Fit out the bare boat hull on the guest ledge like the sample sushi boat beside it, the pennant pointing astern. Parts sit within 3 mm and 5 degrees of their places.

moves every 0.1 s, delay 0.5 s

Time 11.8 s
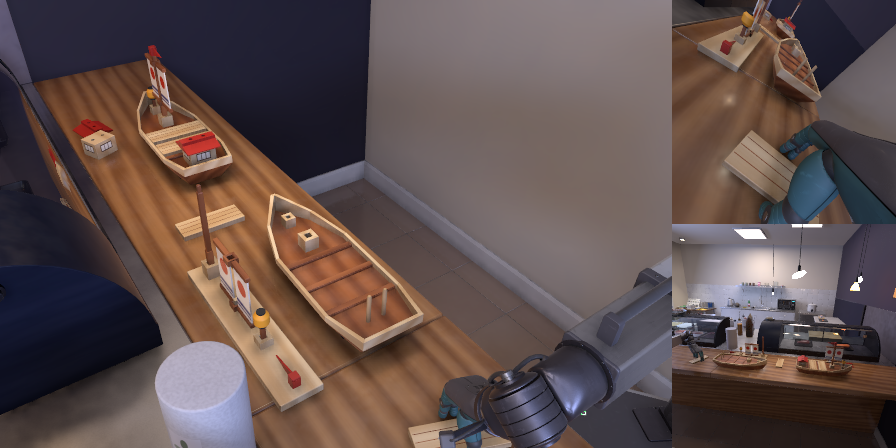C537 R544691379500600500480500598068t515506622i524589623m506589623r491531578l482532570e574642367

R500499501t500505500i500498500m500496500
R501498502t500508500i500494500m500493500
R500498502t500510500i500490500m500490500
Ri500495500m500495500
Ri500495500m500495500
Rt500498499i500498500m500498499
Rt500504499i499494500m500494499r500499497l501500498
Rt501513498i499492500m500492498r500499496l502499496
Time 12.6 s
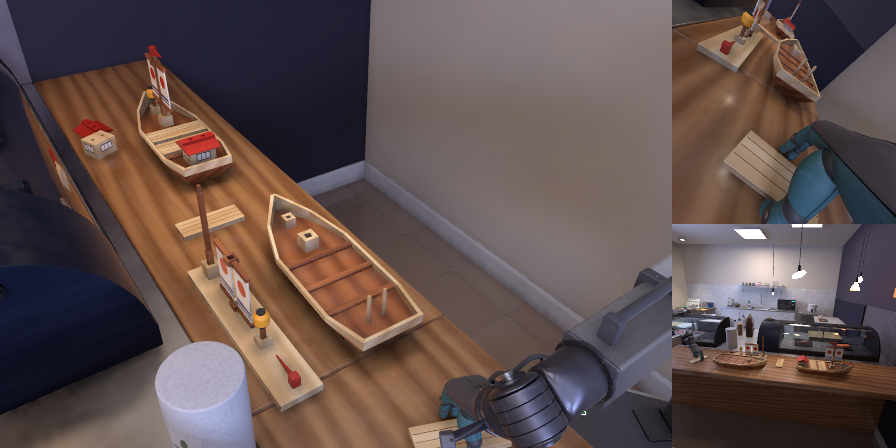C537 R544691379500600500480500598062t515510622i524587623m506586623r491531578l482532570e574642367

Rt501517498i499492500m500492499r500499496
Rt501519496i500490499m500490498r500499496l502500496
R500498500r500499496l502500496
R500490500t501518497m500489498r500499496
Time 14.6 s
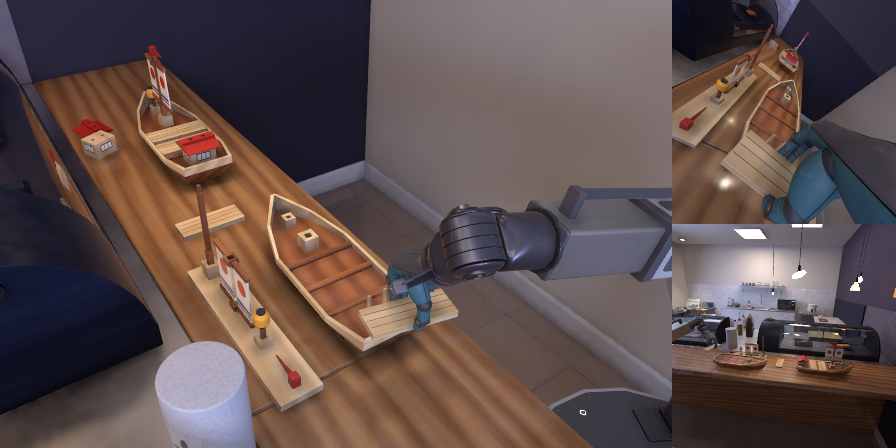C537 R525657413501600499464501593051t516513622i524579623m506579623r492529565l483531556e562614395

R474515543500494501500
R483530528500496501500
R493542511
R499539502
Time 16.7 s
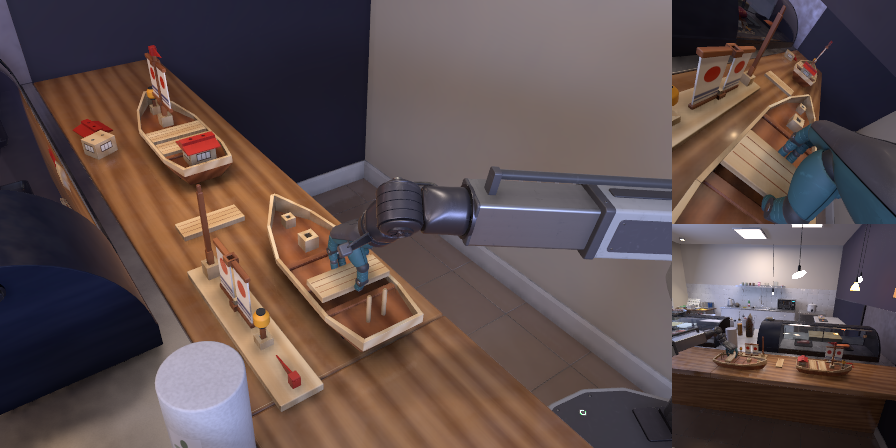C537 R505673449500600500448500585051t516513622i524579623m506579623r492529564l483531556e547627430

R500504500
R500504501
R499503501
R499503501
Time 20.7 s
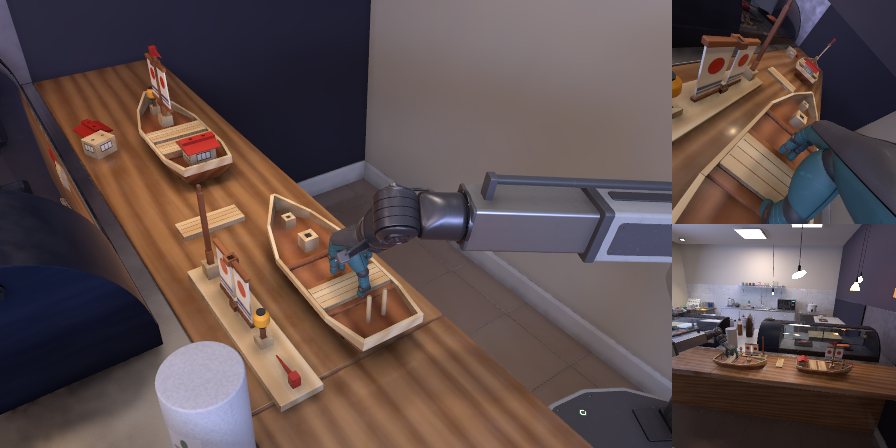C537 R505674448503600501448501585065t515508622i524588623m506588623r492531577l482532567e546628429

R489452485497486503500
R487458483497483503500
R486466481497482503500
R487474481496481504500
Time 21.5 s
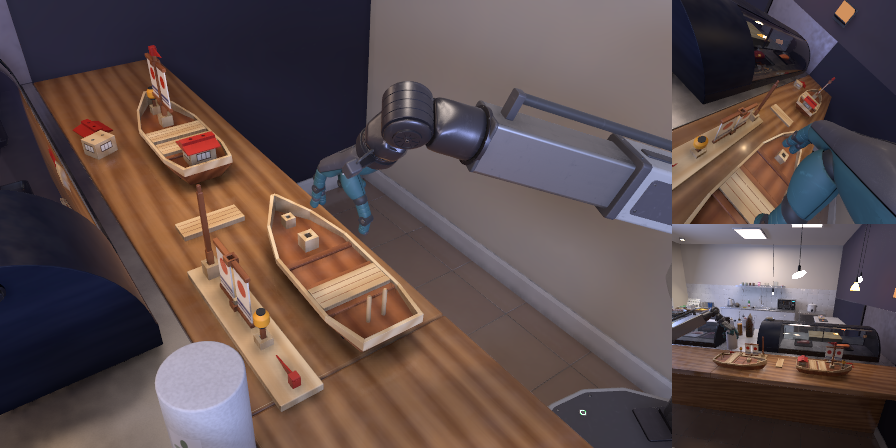C537 R500633441499600497430501571090t515495622i524600620m507601623r492531578l482532570e546592428

R490505486496486502500
R492510490497490501500
R496510495498494501500
hold
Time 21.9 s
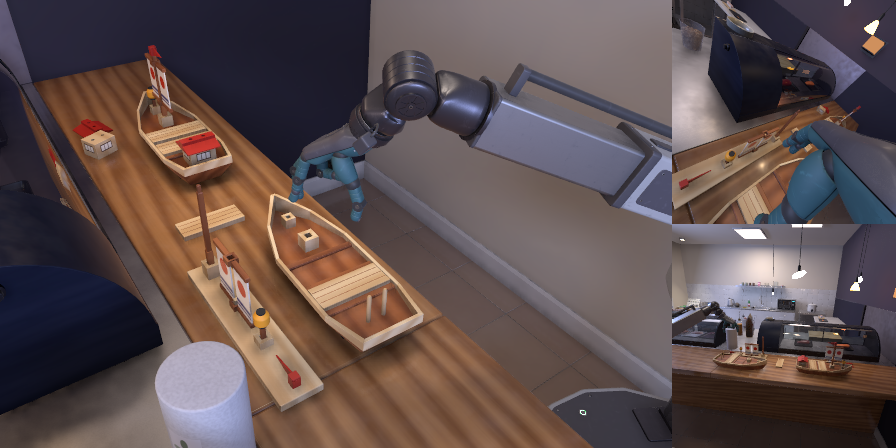C537 R494623433496600491413501549090t515495622i524600620m507601623r492531578l482532570e545585429

hold
hold
hold
B502497501
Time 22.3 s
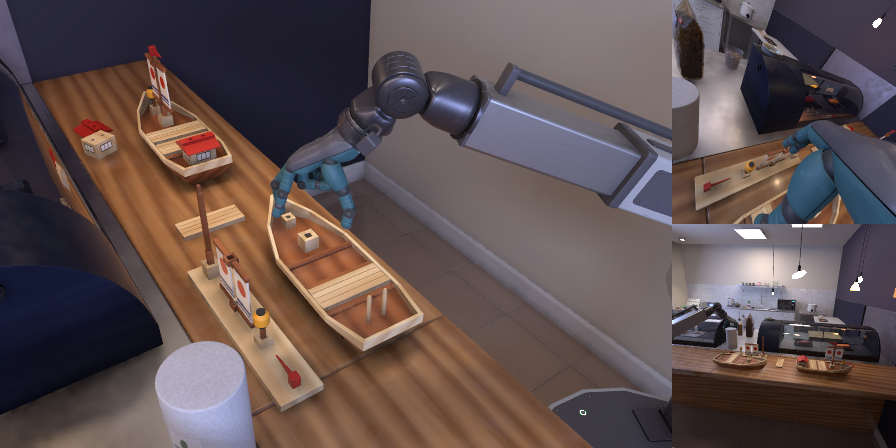C537 R490625426496599485405501530090t515495622i524600620m507601623r492531578l482532570e542586430

B504491502
B507485504
B510479505
B512474506
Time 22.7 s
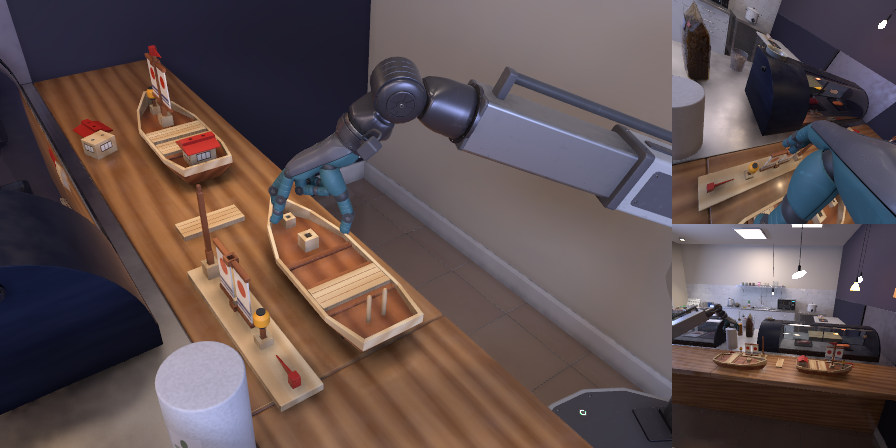C537 R490626425496599484404500528090t515495622i524600620m507601623r492531578l482532570e542587431

B515469508
B518463509
B520458510
B522454512
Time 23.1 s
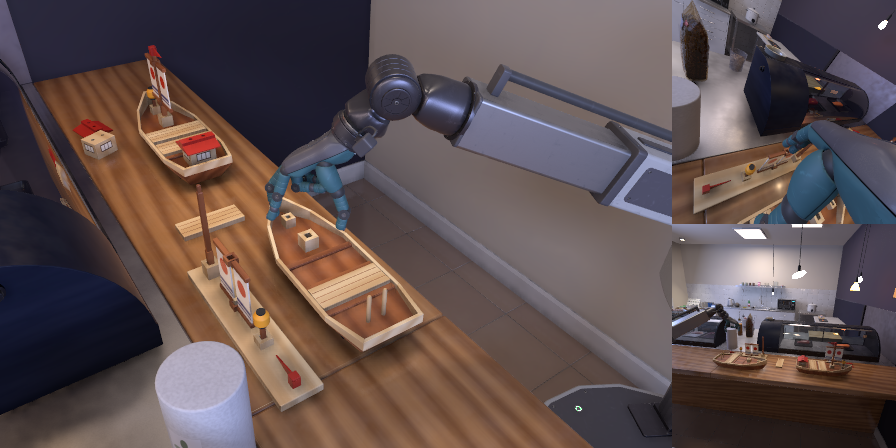C537 R488626428496599484404500527090t515495622i524600620m507601623r492531578l482532570e540587433

B524450513
B526446514
B528442514
B529440515
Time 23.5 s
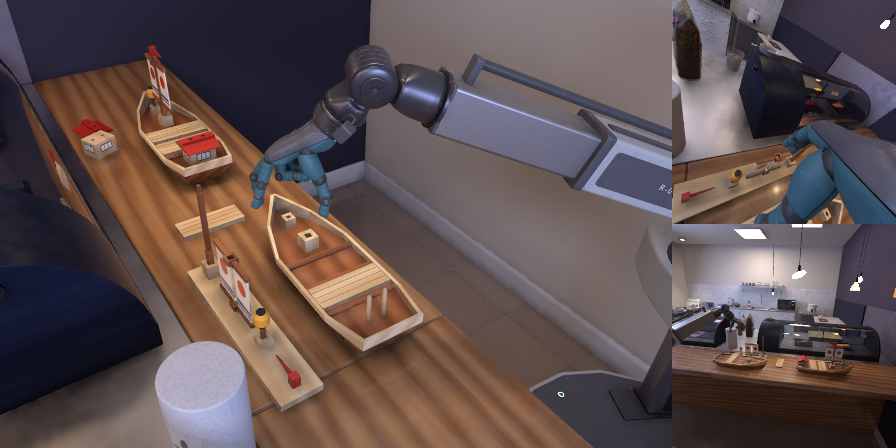C537 R480626437496599484403500525090t515495622i524600620m507601623r492531578l482532570e534587442

B531437516
B532436517
B533434517
B533433517
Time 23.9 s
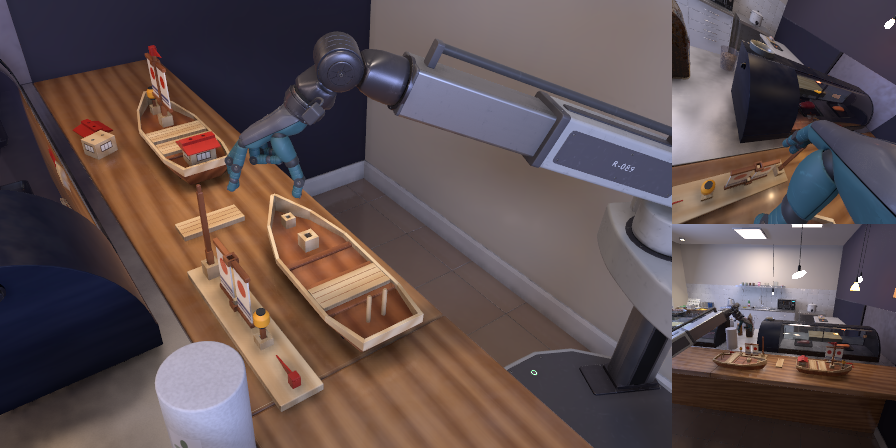C537 R469626450497599484402500521090t515495622i524600620m507601623r492531578l482532570e523587457

B533433516
B533433517
B532433517
B531435516
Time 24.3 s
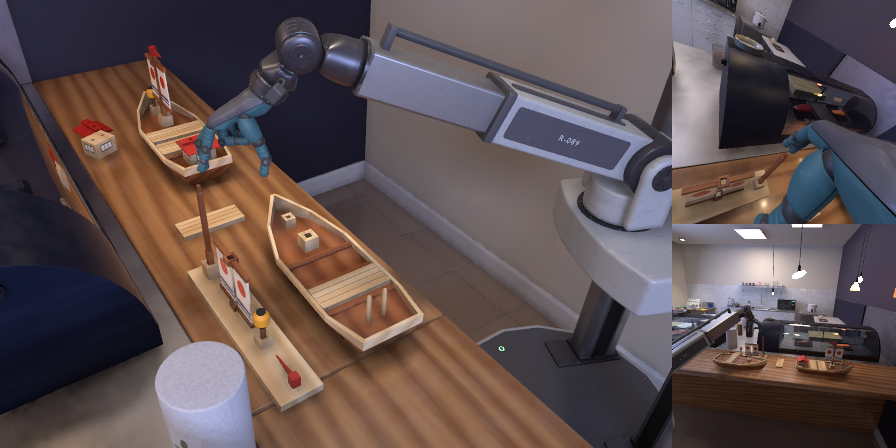C537 R454626465498599484401500516090t515495622i524600620m507601623r492531578l482532570e508587474

B531436516
B530439516
B529442515
B527444514
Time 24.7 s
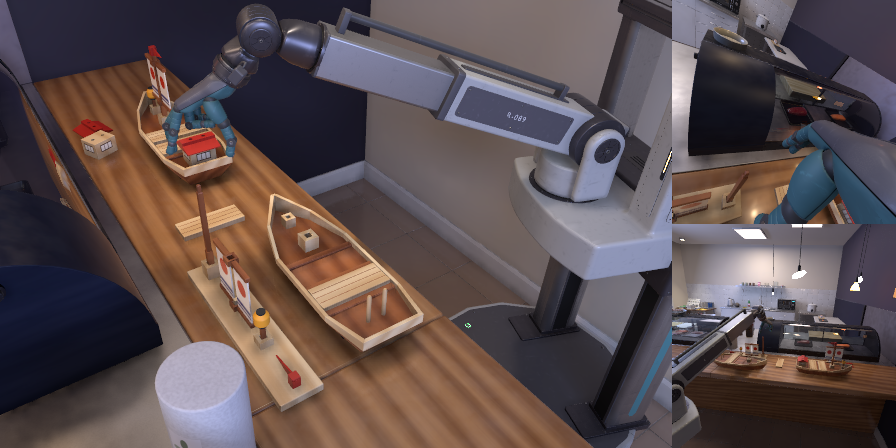C537 R438626481499599484401500511090t515495622i524600620m507601623r492531578l482532570e491587493

B525449513
B523453512
B521457510
B518461509
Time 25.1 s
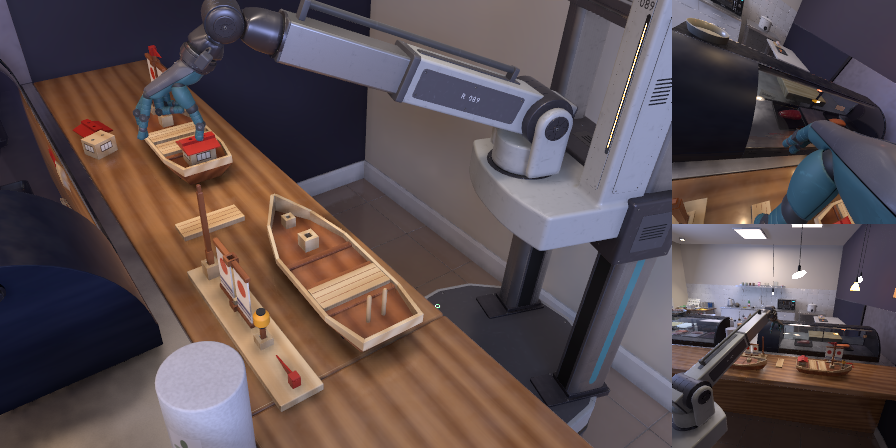C537 R422626494499599484400500507090t515495622i524600620m507601623r492531578l482532570e474587509

B516466509
B513472508
B511478506
B508483504
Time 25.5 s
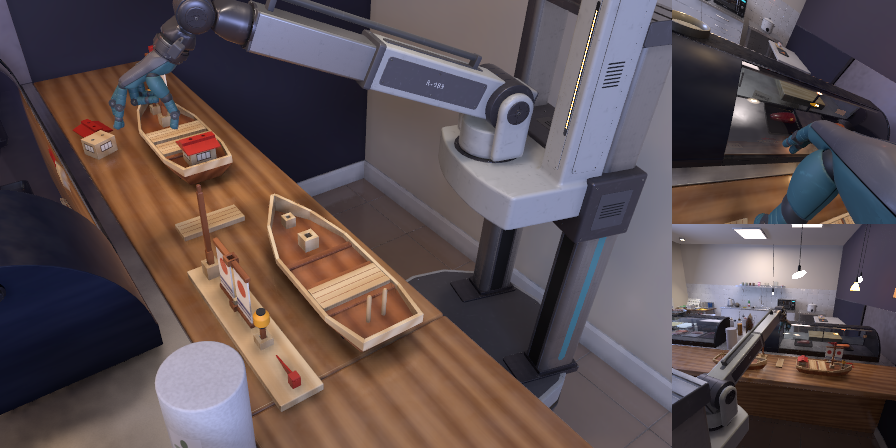C537 R408626505500599484400500503090t515495622i524600620m507601623r492531578l482532570e459587522

B505489502
B502495501
B501496501
B502493502
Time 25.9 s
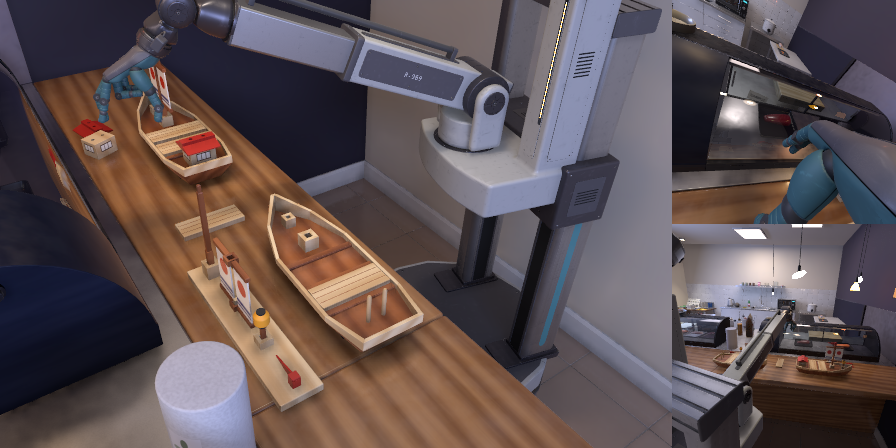C537 R399626512500599484400501500090t515495622i524600620m507601623r492531578l482532570e449587530

B503486503
B504480504
B505473506
B506467508
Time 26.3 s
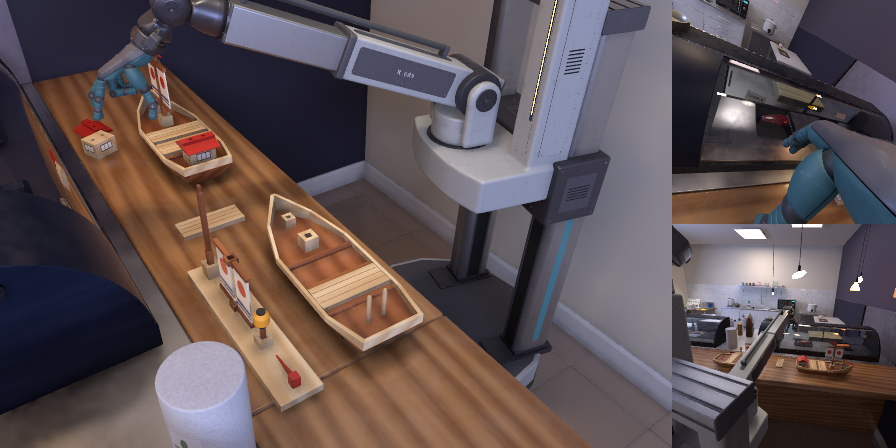C537 R397626513500599484400500500090t515495622i524600620m507601623r492531578l482532570e446587533

B507461509
B508456510
B509452511
B510446513
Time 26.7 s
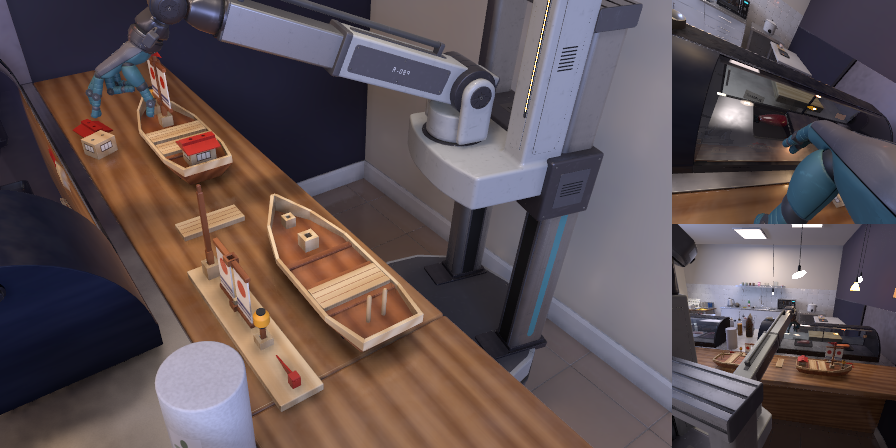C537 R394626517501599484400500499090t515495622i524600620m507601623r492531578l482532570e443587537

B511442513
B512438514
B512435515
B513432516
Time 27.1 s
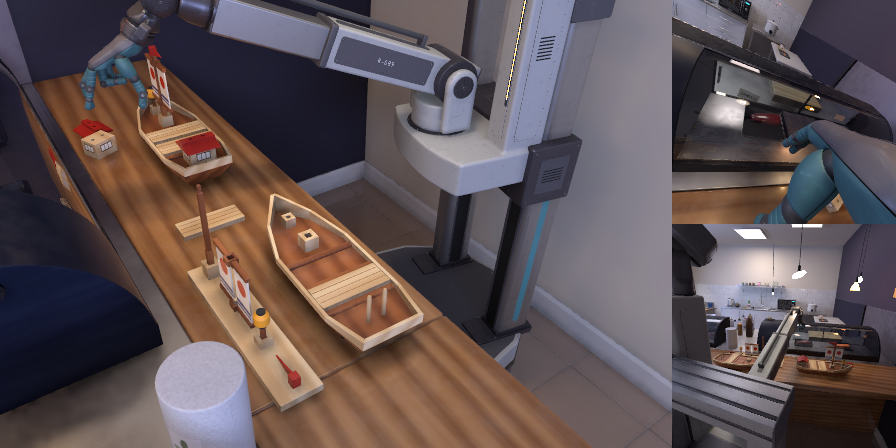C537 R388626527501599484400500496090t515495622i524600620m507601623r492531578l482532570e437587547

B513430516
B514428517
B514427517
B514427517
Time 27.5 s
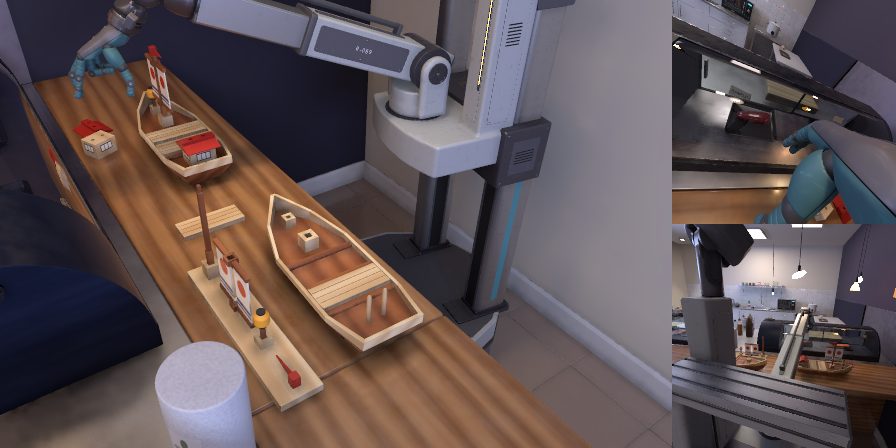C537 R377626541502599484400500492090t515495622i524600620m507601623r492531578l482532570e426587563

B514427517
B514427517
B514429516
B513431516
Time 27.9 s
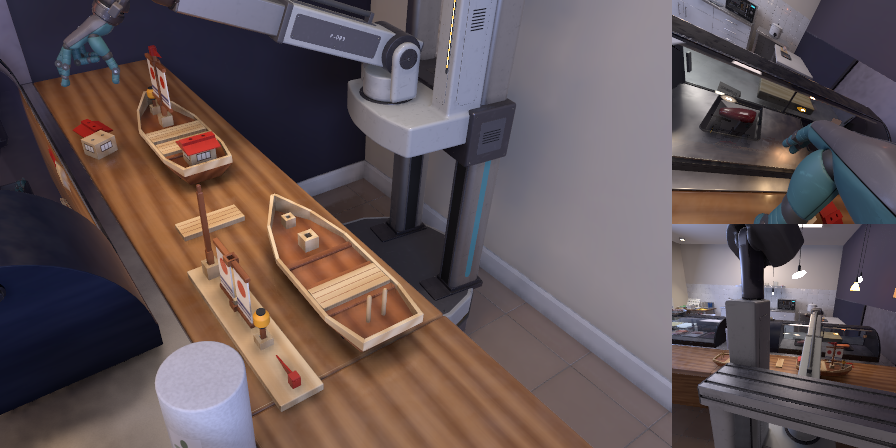C537 R364626557502599484401500487090t515495622i524600620m507601623r492531578l482532570e412587581

B513433515
B512436515
B512438514
B511442513
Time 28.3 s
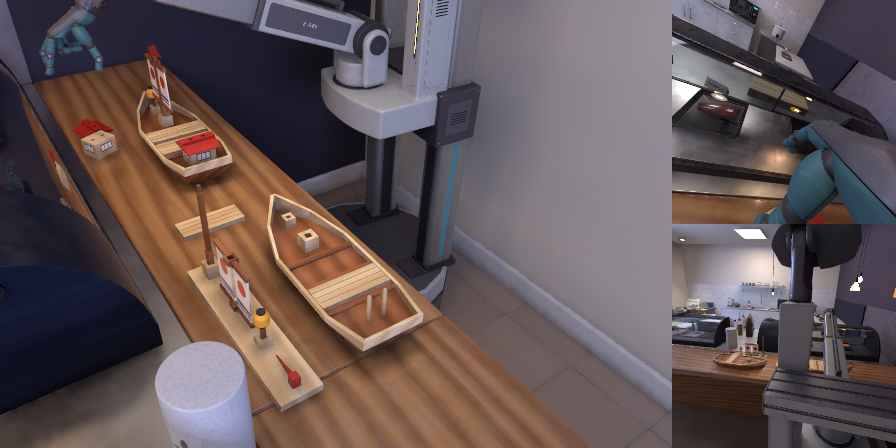C537 R350626573503599484402500482090t515495622i524600620m507601623r492531578l482532570e396587599

B510447512
B509453511
B508458510
B507462509
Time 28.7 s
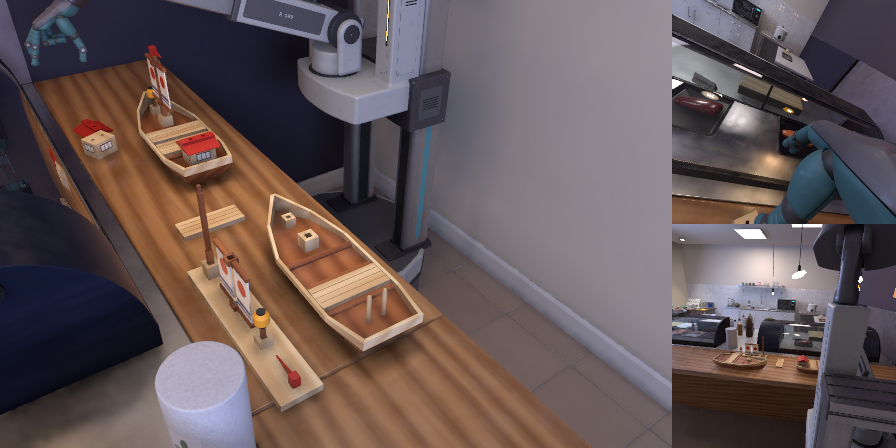C537 R336626587504599484403500478090t515495622i524600620m507601623r492531578l482532570e381587615

B506468508
B504475506
B503481504
B502487503
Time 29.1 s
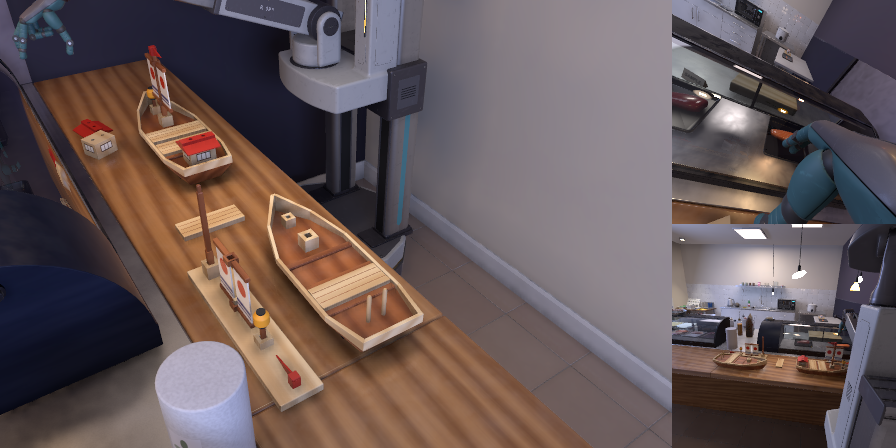C537 R325626598505599484403500474090t515495622i524600620m507601623r492531578l482532570e369587628

hold
hold
hold
hold
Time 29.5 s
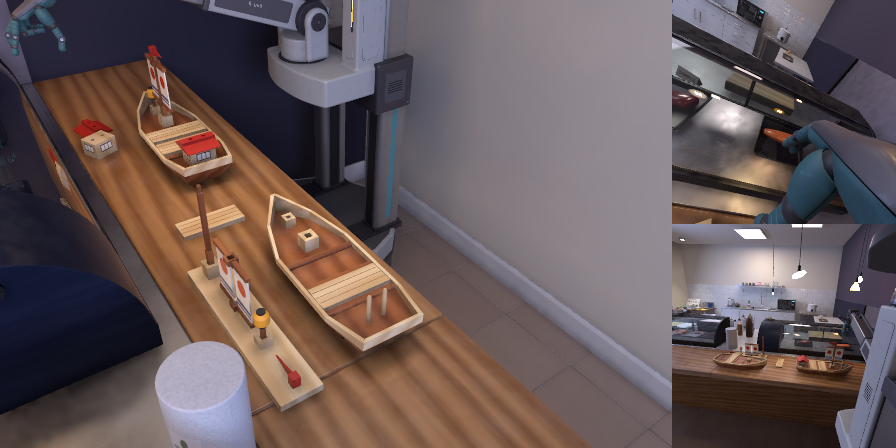C537 R318626603505599484404500472090t515495622i524600620m507601623r492531578l482532570e361587635

hold
R503494499499496500500
R509490497498492499500
R518495495496485498500
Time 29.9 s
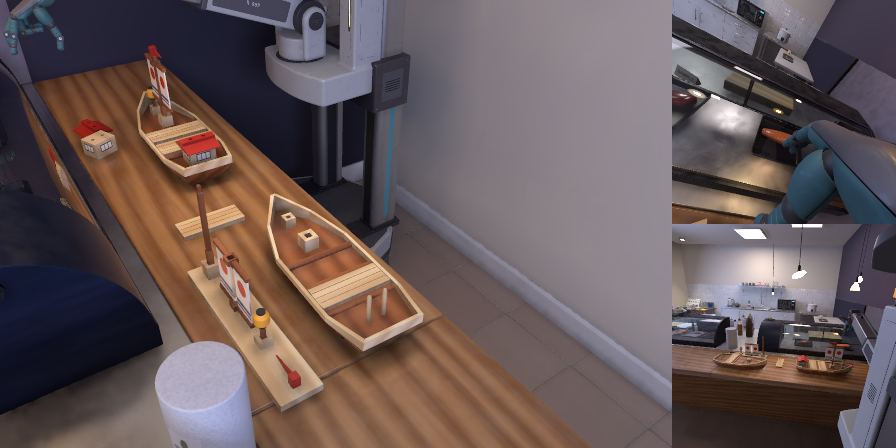C537 R318626604505599485404500472090t515495622i524600620m507601623r492531578l482532570e359587637

R525505493494479497500
R529520492494475496500
R530533491494473496500
R528547491494475495500
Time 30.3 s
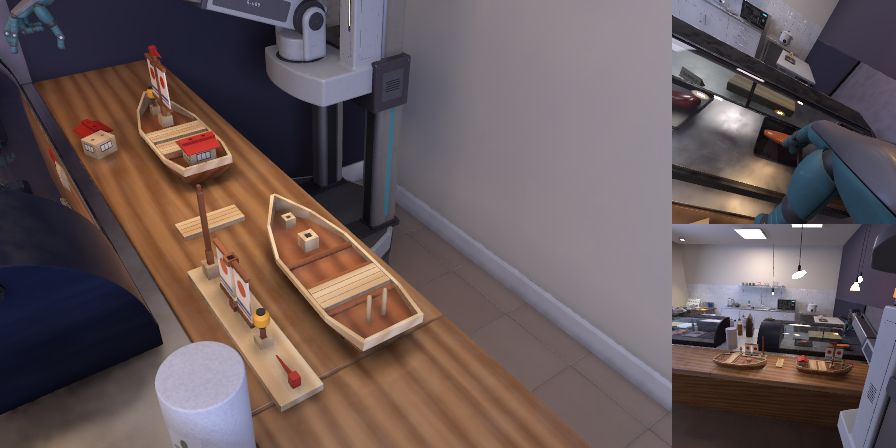C537 R319624604505599484405500468090t515495622i524600620m507601623r492531578l482532570e359587637

R524556493495479495500
R518562495497484496500
R513563496498489497500
R508560498498493498500
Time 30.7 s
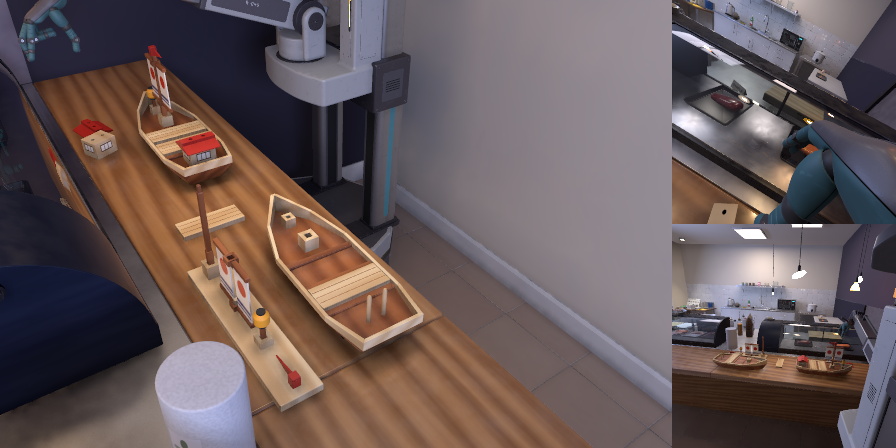C537 R330629600515597480420501440090t515495622i524600620m507601623r492531578l482532570e361590642

R505554499499496499500
R502540500
R501526500500499500500
R500512501
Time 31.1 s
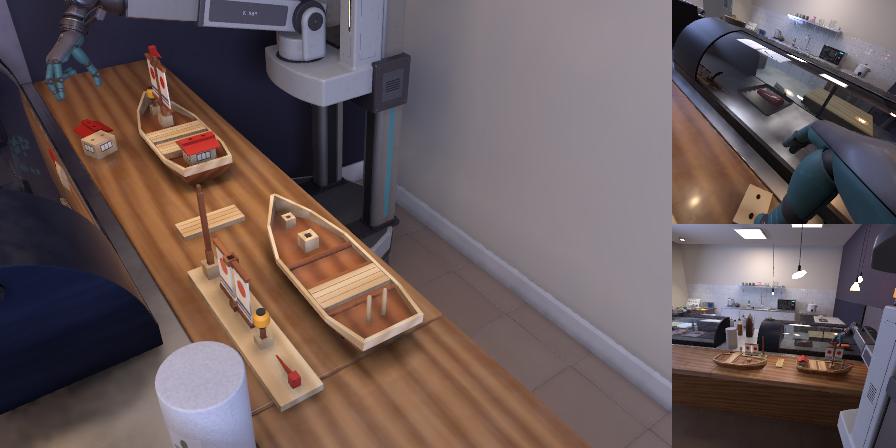C537 R340653597526595481440500420090t515495622i524600620m507601623r492531578l482532570e361610644

R499504501
hold
hold
R500505501t500503500i500498500m500498500
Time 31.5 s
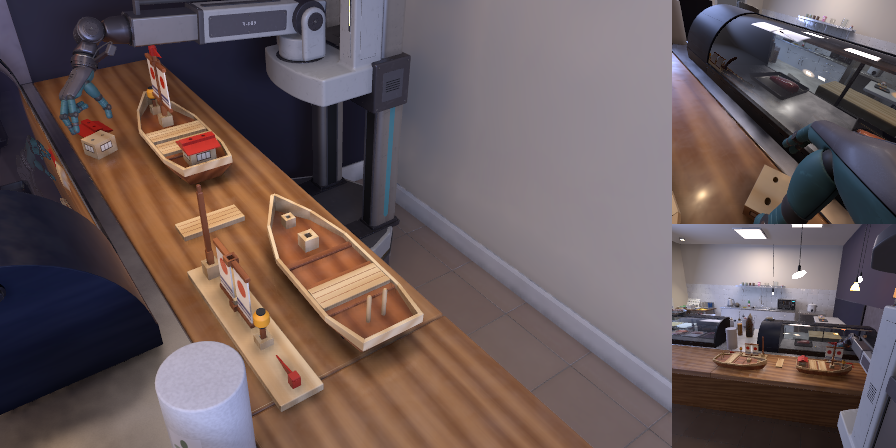C537 R342673596528594481444500417090t515495622i524600620m507601623r492531578l482532570e361630645

R500512501t500506500i500495501m500495500
R500516501t500509500i500492502m500491500
R500517501t499511500m500490500
R500515500t499511500i500493502m500489500
R500512500t500510500i500492501m500489500
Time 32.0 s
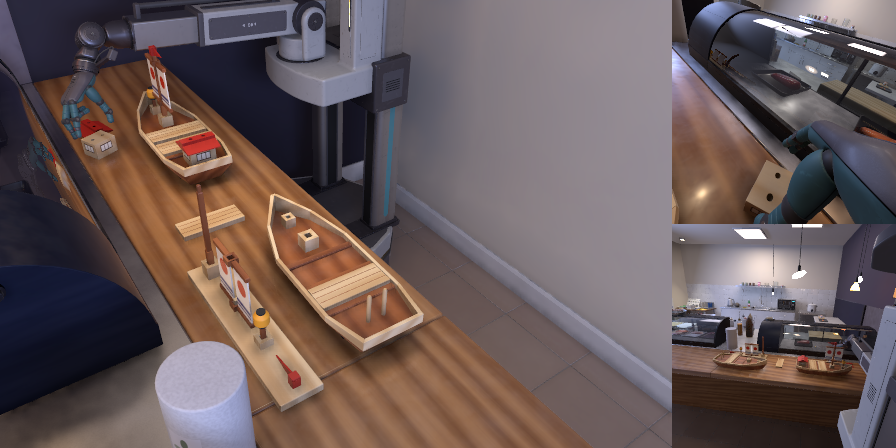C537 R342675596528594481444500417090t515495622i524600620m507601623r492531578l482532570e361633645

R500507500t500507500m500495500
Rt500494500i500495500m499500500
Rt500497500i499500500m500498500
Rt500506500i499497501m500494500r500499497l500500499
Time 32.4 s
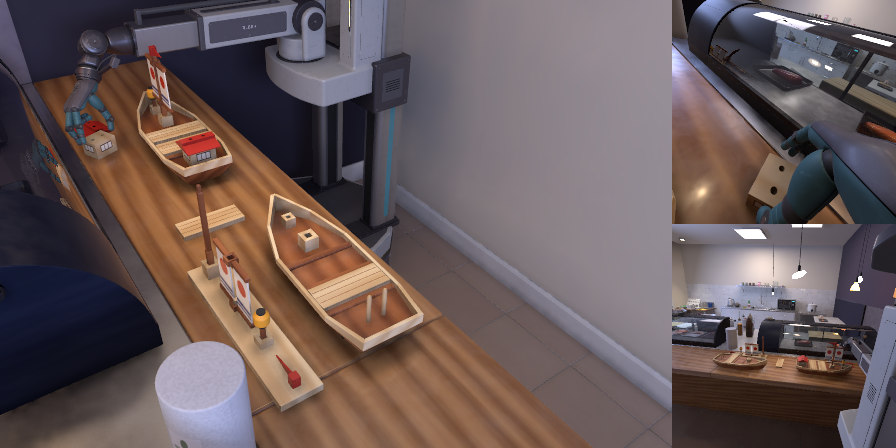C537 R343681596528594481445500417075t515503622i524593622m507593623r492531578l482532570e361638645

Rt501516499i499493501m500490499r500499496l501499496
Rt501518498i500491500m500490498
Rt501518498i500490500m500489498r500499496l502499496
Ri500491500r500499496l502500496
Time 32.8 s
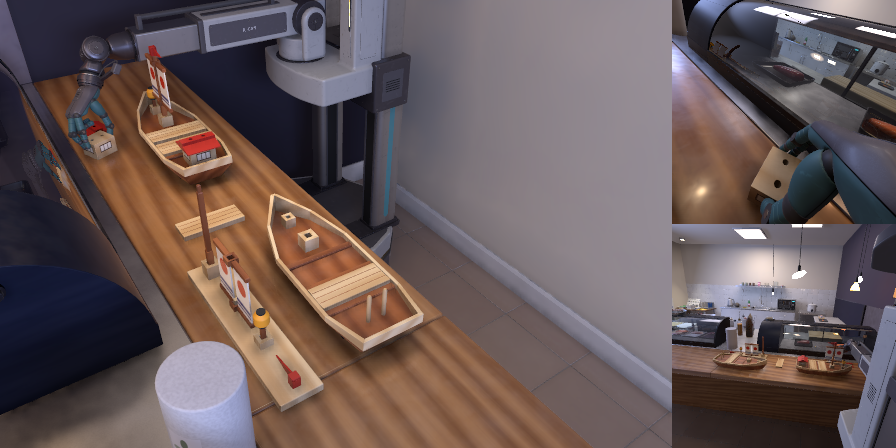C537 R343684596528594481444500417062t515509622i524586623m506586623r492531578l482532570e362640645

R499498501r500499496l501500496
R499489501499499500500r500499496l501499496
R501478499r500499496l500499496
R507466495i499492500r500499496l500500496
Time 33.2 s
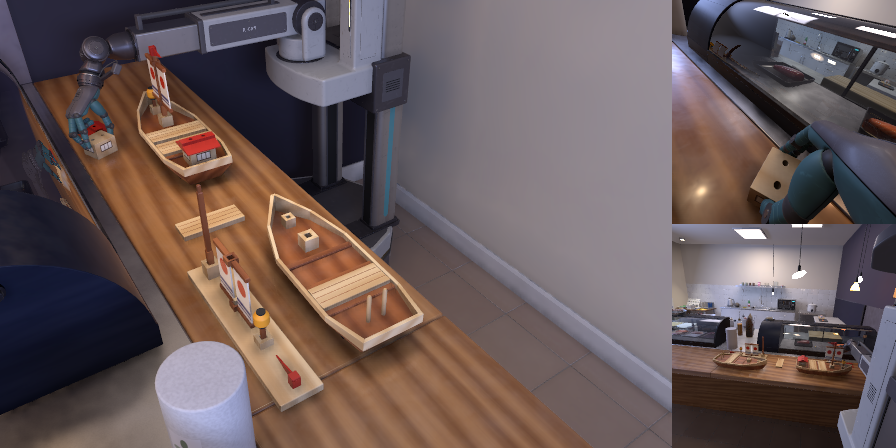C537 R343685596528594481444500417060t515509622i523584624m506583623r492530575l483531567e362641645

R514458489500502500500r500499496
R524458482500503500500r500499496
R532463476500504500500
R538469472500504500500r500500497l500500499
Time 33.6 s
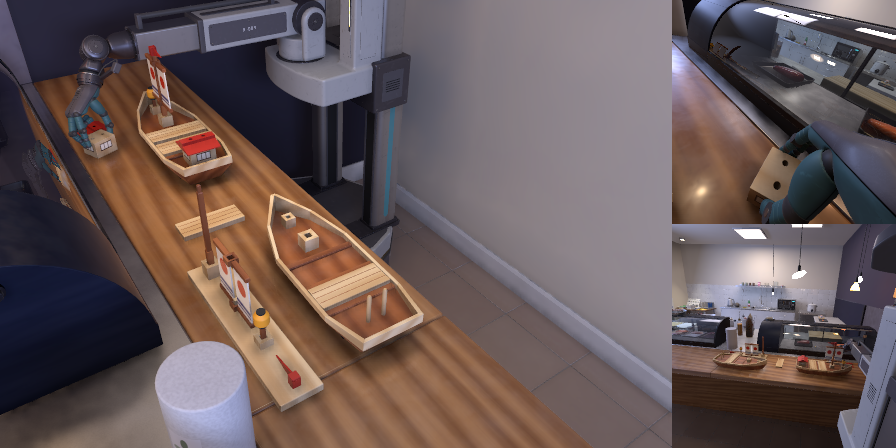C537 R343683596528594481445500417059t515509622i524583623m507583623r492529571l484531562e361639645

R540475471500504499500
R541479469500505499500
R542482468500505500500
R543483468500505500500r500501498
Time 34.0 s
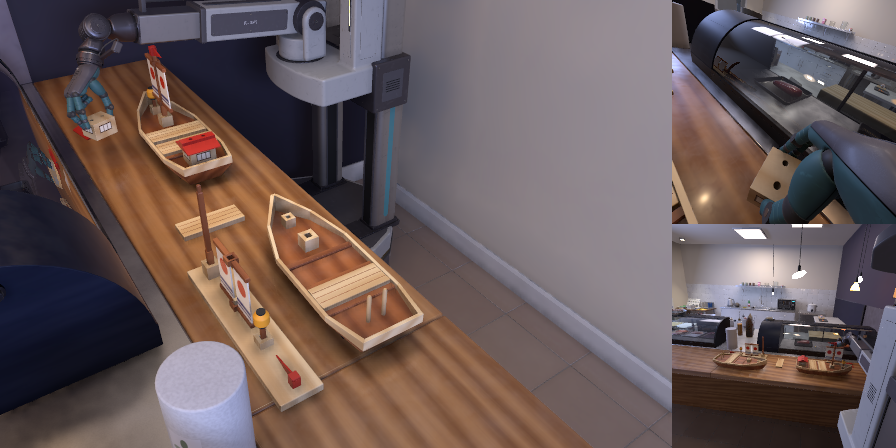C537 R349667592527594480443499418059t515509622i523583623m507583623r492528567l483531558e367626642

R543486469499505500500
R543487468499505499500
R543488468500504499500
R544490467500504500500
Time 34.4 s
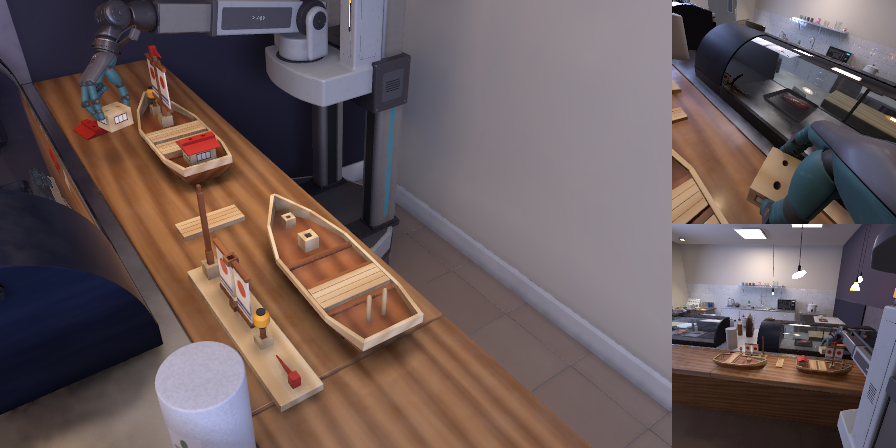C537 R365655579526594479438500422059t515509622i523583623m507583623r492528565l483531557e384616631

R544492468500505500500
R544492468499505499500
R544493468499505499500
R544494467500505500500
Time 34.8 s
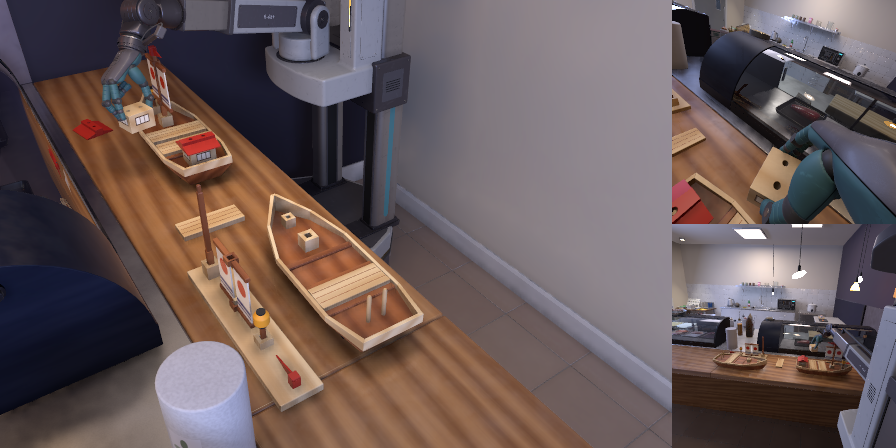C537 R384649565524594476432499427059t515509622i523583623m507583623r492529564l483531557e402611619

R544496467500505500500
R544497467500505500500
R545498467500505500500
R544499467500505500500
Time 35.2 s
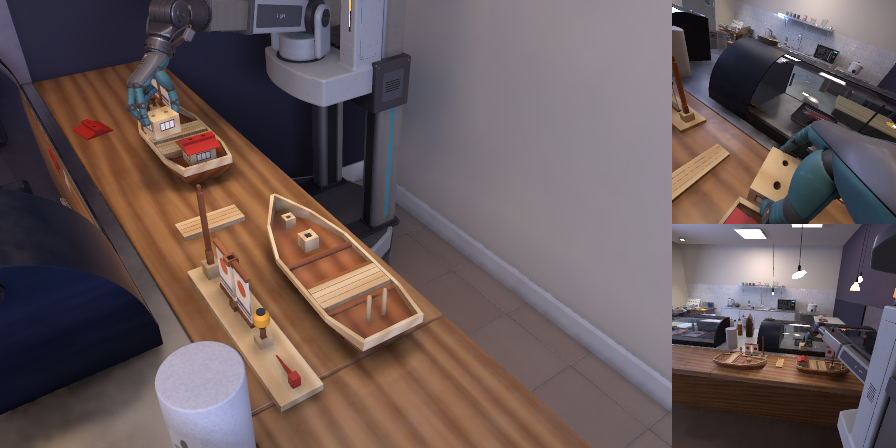C537 R403645550523594475427500432059t515509622i523583623m507583623r492529564l483531557e419608606

R544501467499505499500
R542504469499505499500
R539507472500504500500
R529510479500503500500
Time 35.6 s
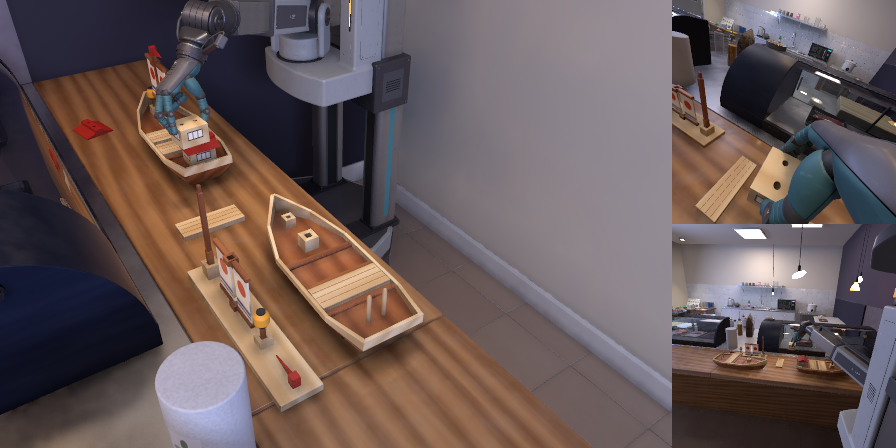C537 R422644535521594473422500438059t515509622i523583623m507583623r492529564l483531557e437606592

R517510487
R507506494500501499500
hold
hold
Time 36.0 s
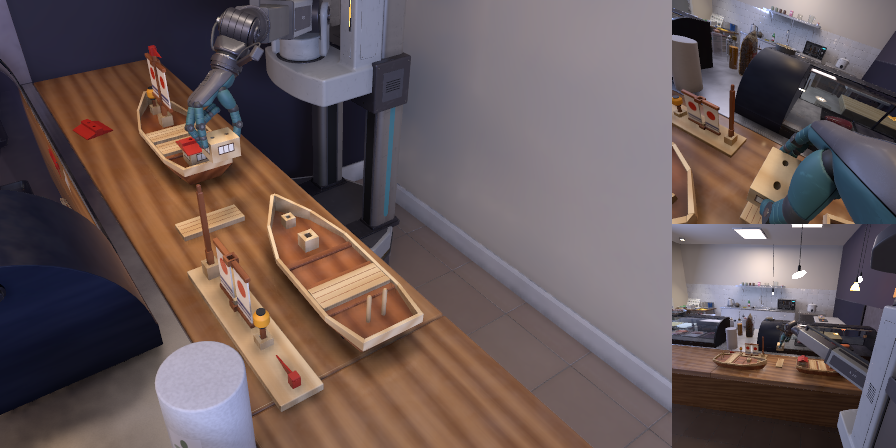C537 R441644521519594471417500444059t515509622i523583623m507583623r492529564l483531557e455606578

hold
hold
hold
R497499501
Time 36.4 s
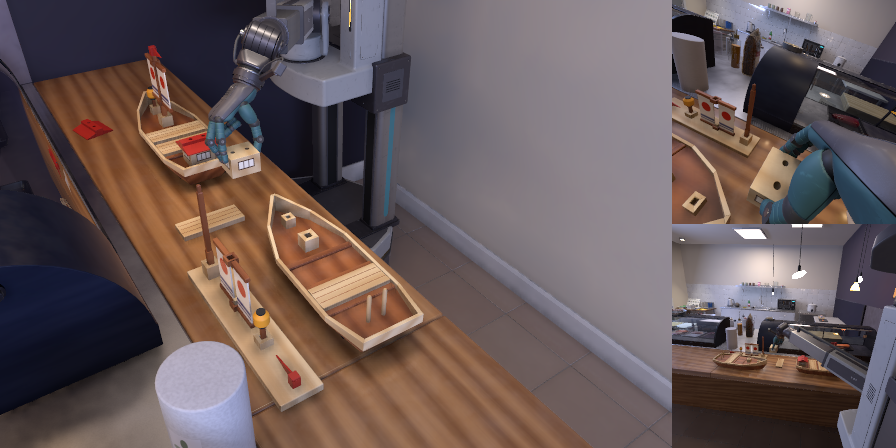C537 R450648514518594471415500447059t515509622i523583623m507583623r492529564l483531557e464609571

hold
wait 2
B500502500
B500507500
B499515500
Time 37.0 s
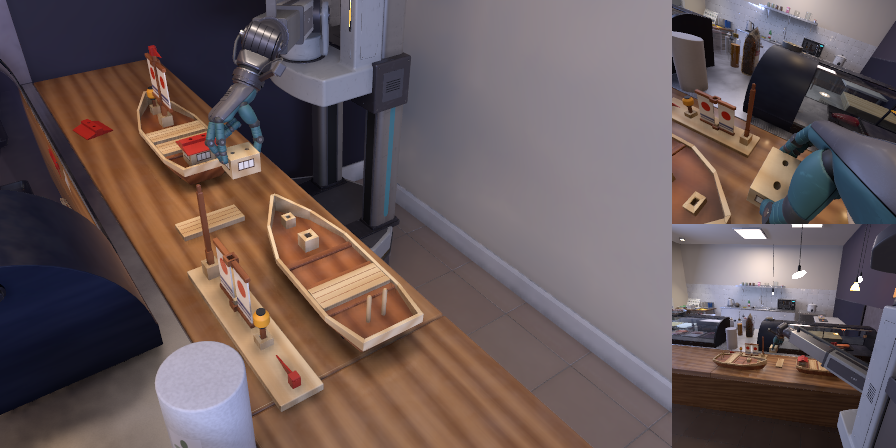C537 R450648514518594471415500447059t515509622i523583623m507583623r492529564l483531557e463609571

B499524500
B499532500
B498538501
B498544501
B498549500
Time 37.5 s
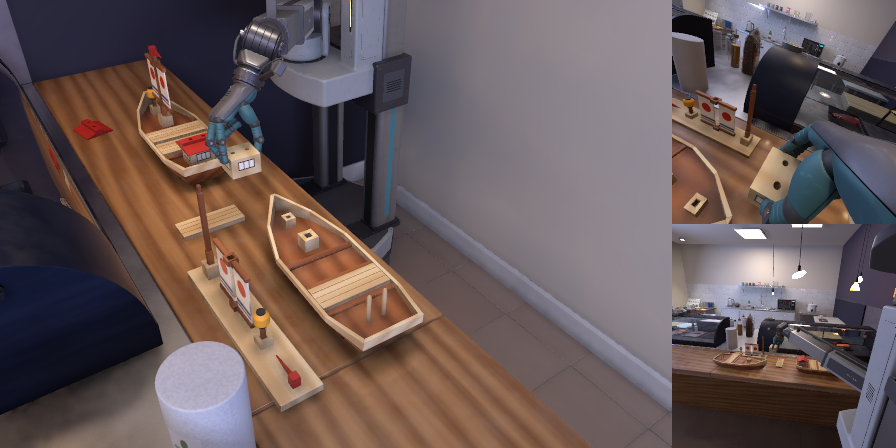C537 R451648513518594471415500447059t515509622i523583623m507583623r492529564l483531557e464609570

B497554500
B497557501
B497559501
B498559500
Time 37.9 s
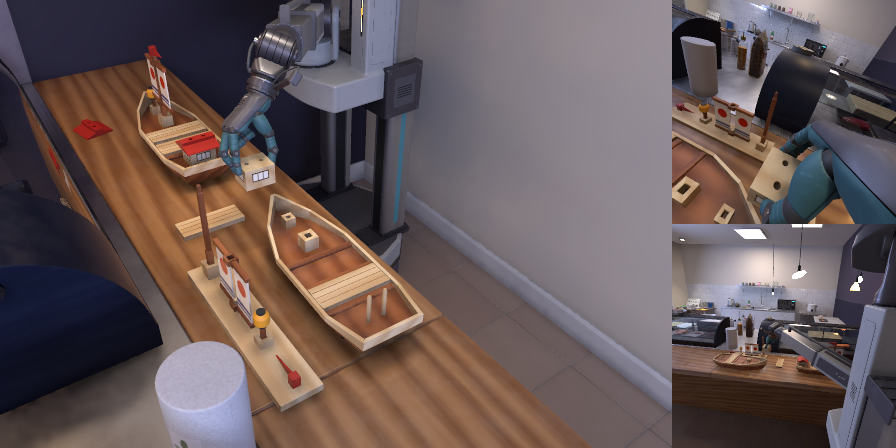C537 R460648501518594471415500447059t515509622i523583623m507583623r492529564l483531557e472609560

B497559500
B497557501
B497555501
B498551500
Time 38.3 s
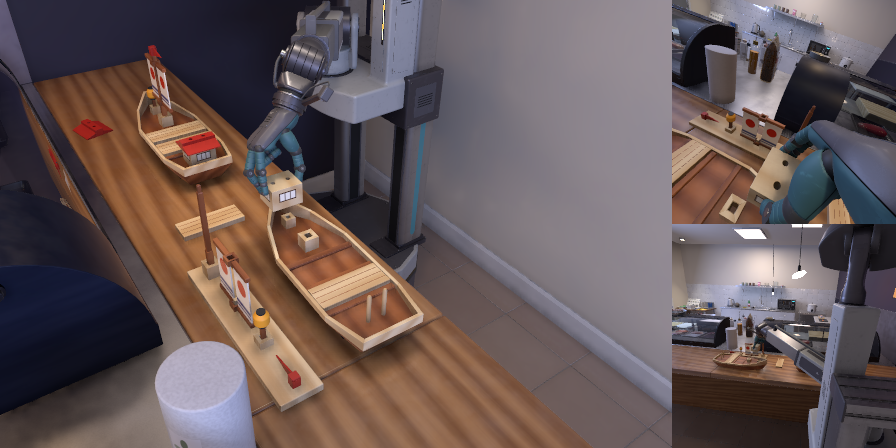C537 R475648483518594471415500447059t515509622i523583623m507583623r492529564l483531557e486609542

B498546500
B498540500
B499533500
B499526500
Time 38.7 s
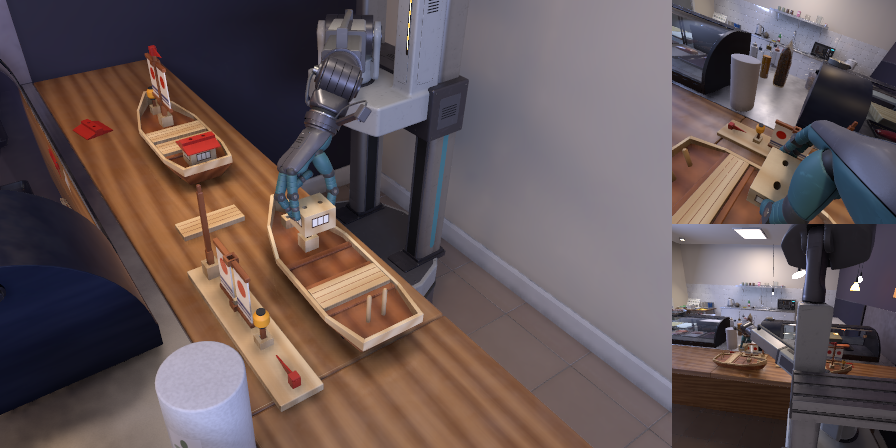C537 R490648463518594471415500447059t515509622i523583623m507583623r492529564l483531557e502609523

B499518501
B499510500
hold
hold
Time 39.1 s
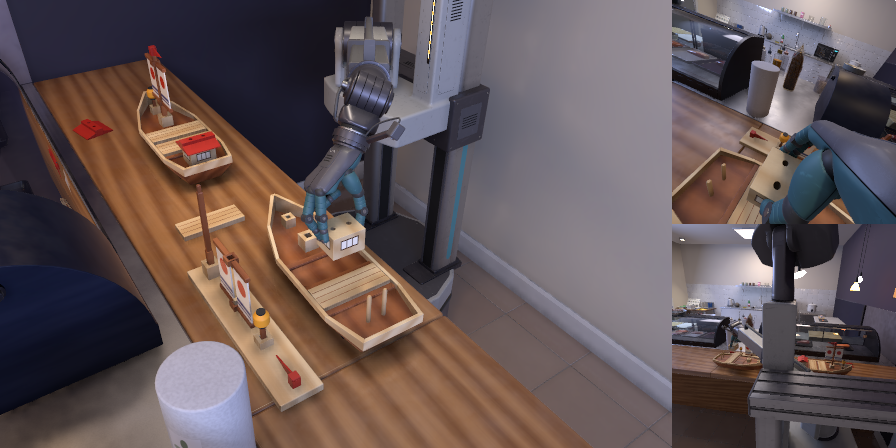C537 R502648449518594471415500447059t515509622i523583623m507583623r492529564l483531557e514609507

hold
hold
R502495495
R506490490
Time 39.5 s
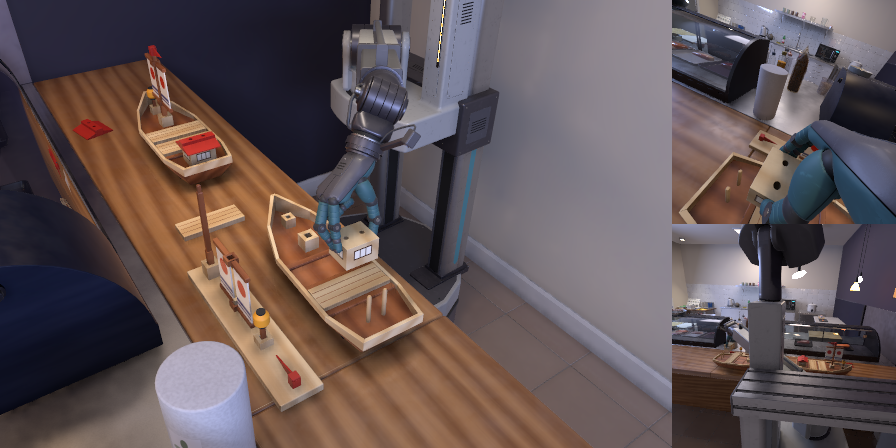C537 R506648443518594471415500447059t515509622i523583623m507583623r492529564l483531557e519609501

R513494481500501500500
R519502474
R520513473
R515520478
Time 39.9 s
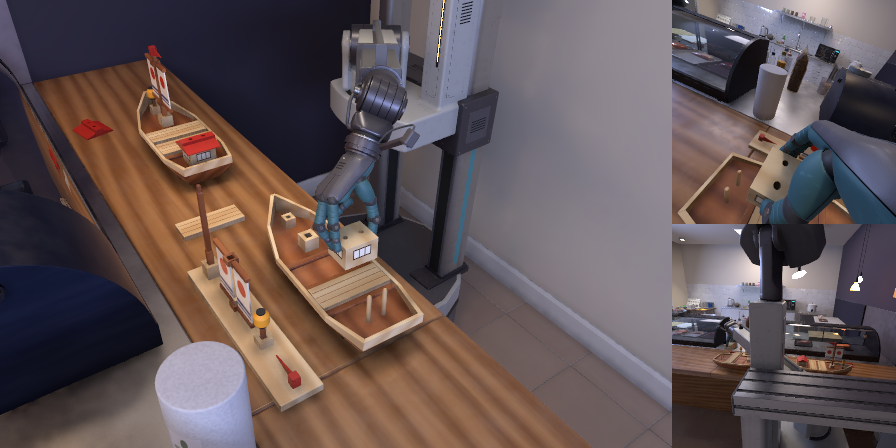C537 R506648443518594471415500447059t515509622i523583623m507583623r492529564l483531557e519609500

R509520488500501500500
R503516495
R500509499
hold
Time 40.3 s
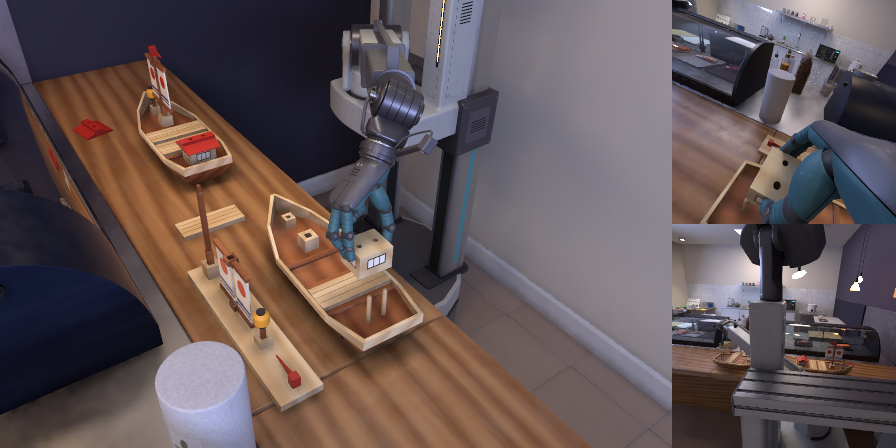C537 R512647434518594471415500447059t515509622i523583623m507583623r492529564l483531557e524607493

hold
hold
hold
R498499501501499499500
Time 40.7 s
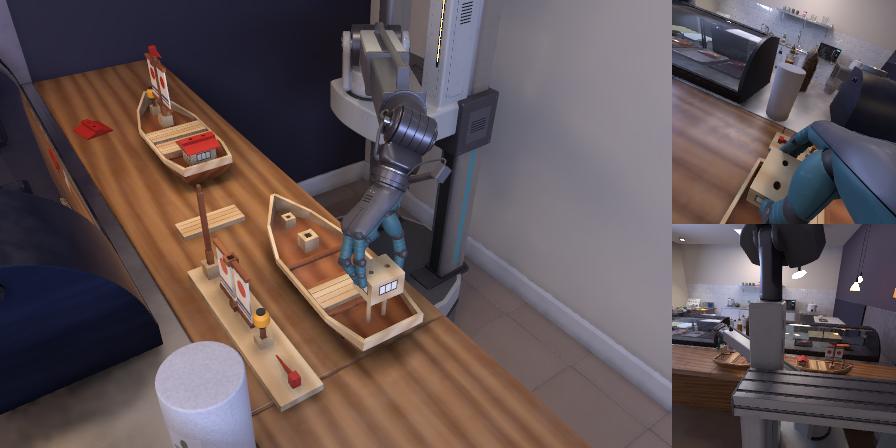C537 R516655429518594471414500448059t515509622i523583623m507583623r492529564l483531557e529614486

R497499501501498499500
R497500501501498499500
R498501501
R498502500500499499500
R498503500
R499504500
